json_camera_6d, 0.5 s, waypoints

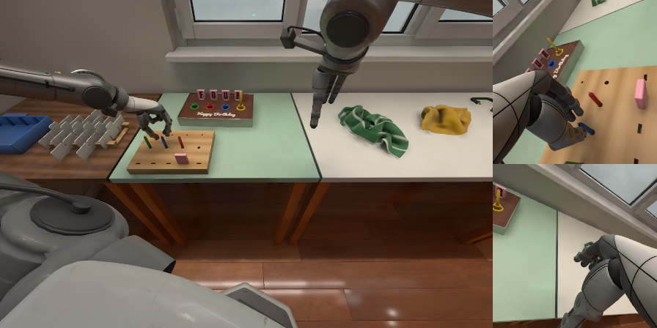R 173 -136 443, 0 67 74, 43 -67 61, 104, tips 9 -10 133, 25 112 135, 7 113 135, -11 113 131. L -296 -104 620, 0 67 74, -71 52 -48, 17, tips 16 -34 134, 25 -68 135, 7 -67 135, -11 -44 71. Base. Camera 484, 0 -67 -74
{"right": {"position": [0.173, -0.136, 0.443], "rotation": [-0.901, -0.320, 0.292, 0.433, -0.667, 0.606], "gripper": 0.104, "thumb": [0.009, -0.010, 0.133], "index": [0.025, 0.112, 0.135], "middle": [0.007, 0.113, 0.135], "ring": [-0.011, 0.113, 0.131]}, "left": {"position": [-0.296, -0.104, 0.620], "rotation": [0.707, 0.521, -0.477, -0.707, 0.524, -0.475], "gripper": 0.017, "thumb": [0.016, -0.034, 0.134], "index": [0.025, -0.068, 0.135], "middle": [0.007, -0.067, 0.135], "ring": [-0.011, -0.044, 0.071]}, "base": [0.000, 0.000, 0.000]}

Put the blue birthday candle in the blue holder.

{"right": {"position": [0.173, -0.137, 0.444], "rotation": [-0.901, -0.320, 0.293, 0.433, -0.666, 0.608], "gripper": 0.104, "thumb": [0.009, -0.010, 0.133], "index": [0.025, 0.112, 0.135], "middle": [0.007, 0.113, 0.135], "ring": [-0.011, 0.113, 0.131]}, "left": {"position": [-0.295, -0.087, 0.639], "rotation": [0.707, 0.522, -0.477, -0.707, 0.523, -0.476], "gripper": 0.000, "thumb": [0.016, -0.041, 0.135], "index": [0.025, -0.058, 0.135], "middle": [0.007, -0.055, 0.136], "ring": [-0.011, -0.044, 0.071]}, "base": [0.000, 0.000, 0.000]}
